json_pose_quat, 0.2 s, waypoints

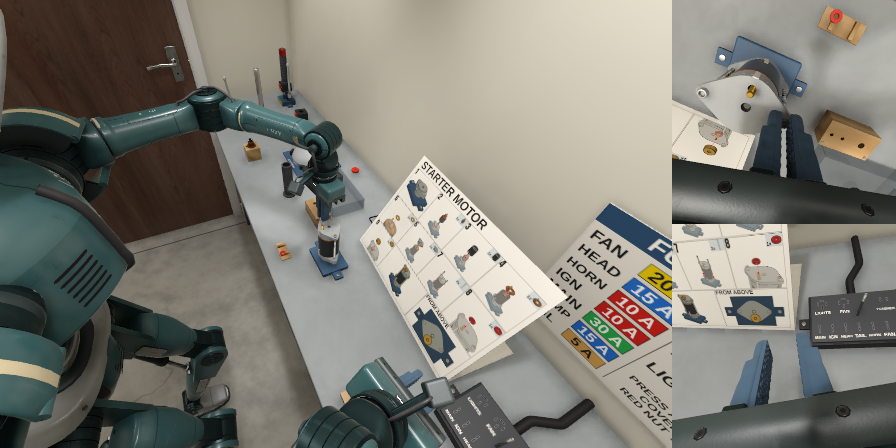R 533 -331 197, 75 19 -64, 24 -97 -1, 24. L 541 113 145, 0 0 -100, -24 97 0, 7. Base. Camera 352 -404 673, 28 64 -71, 93 -37 3
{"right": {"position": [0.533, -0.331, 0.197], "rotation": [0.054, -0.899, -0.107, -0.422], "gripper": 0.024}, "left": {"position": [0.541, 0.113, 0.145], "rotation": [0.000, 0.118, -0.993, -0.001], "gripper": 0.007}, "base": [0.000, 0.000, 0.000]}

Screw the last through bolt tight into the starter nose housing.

{"left": {"position": [0.540, 0.113, 0.145], "rotation": [0.000, -0.115, -0.993, -0.001], "gripper": 0.000}}
